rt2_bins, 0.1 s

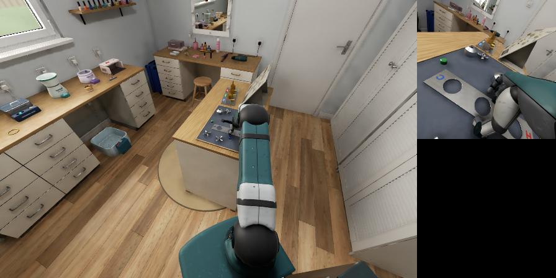R 708 -296 22, 17 17 -97, 72 -70 0, 42, tips 15 8 117, 15 86 119, 6 44 74. Base. Head -21 46. Camera 15 143 771, 64 -25 -72, -37 -93 0

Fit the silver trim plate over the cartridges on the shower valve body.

0 128 128 126 128 128 128 143 128 128 128 128 128 128 128 128 128 128 128 128 128 128
